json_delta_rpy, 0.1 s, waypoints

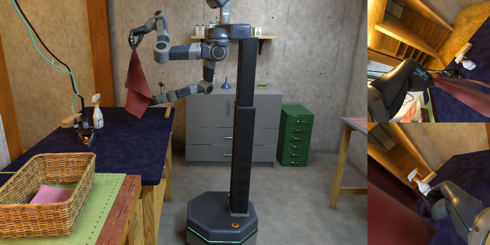R 583 -24 1023, 68 68 -27, 71 -71 0, 26, tips 15 26 124, 21 67 125, 4 67 125, -12 68 122, -28 69 109. L 573 28 1393, 26 32 -91, -96 13 -23, 0, tips 15 -41 126, 22 -51 126, 4 -48 126, -13 -47 122, -27 -48 109. Base. Camera 214 1794 1511, 3 -95 -32, -100 -3 0

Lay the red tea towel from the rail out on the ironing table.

{"right": {"position": {"x": 0.1, "y": -0.6, "z": 0.4}, "rotation": {"roll": 0.0, "pitch": 0.1, "yaw": 0.0}, "grip": 0.13, "thumb": {"thumb_x": 0.1, "thumb_y": 7.1, "thumb_z": 0.0}, "index": {"index_x": 0.0, "index_y": -5.3, "index_z": 0.0}, "middle": {"middle_x": 0.0, "middle_y": -8.2, "middle_z": 0.0}, "ring": {"ring_x": 0.0, "ring_y": -8.2, "ring_z": 0.0}, "little": {"little_x": 0.0, "little_y": -8.0, "little_z": 0.0}}, "left": {"position": {"x": -0.5, "y": -0.9, "z": -0.5}, "rotation": {"roll": 0.0, "pitch": 0.0, "yaw": -0.5}, "grip": 0.01, "thumb": {"thumb_x": 1.3, "thumb_y": -19.9, "thumb_z": -6.9}, "index": {"index_x": -3.0, "index_y": 12.6, "index_z": -4.9}, "middle": {"middle_x": 0.6, "middle_y": 4.5, "middle_z": -2.6}, "ring": {"ring_x": 0.0, "ring_y": -0.8, "ring_z": 0.0}, "little": {"little_x": 0.0, "little_y": 0.1, "little_z": 0.0}}}
